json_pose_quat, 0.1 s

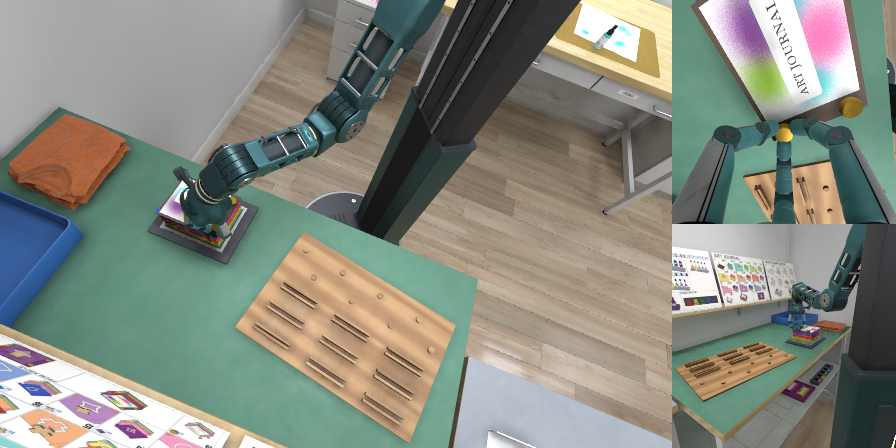R 525 179 97, 0 0 -100, -100 0 0, 15, tips 0 -16 152, 14 8 152, -14 8 151. Base. Camera 450 560 863, -25 -39 -89, -96 25 15
{"arm": {"position": [0.525, 0.179, 0.097], "rotation": [0.000, 0.706, -0.708, 0.003], "gripper": 0.015, "thumb": [0.000, -0.016, 0.152], "index": [0.014, 0.008, 0.152], "middle": [-0.014, 0.008, 0.151]}, "base": [0.000, 0.000, 0.000]}

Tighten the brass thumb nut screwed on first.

{"arm": {"position": [0.525, 0.180, 0.097], "rotation": [0.000, 0.700, -0.714, 0.003], "gripper": 0.000, "thumb": [0.000, 0.002, 0.142], "index": [-0.008, -0.005, 0.138], "middle": [0.007, -0.004, 0.138]}}
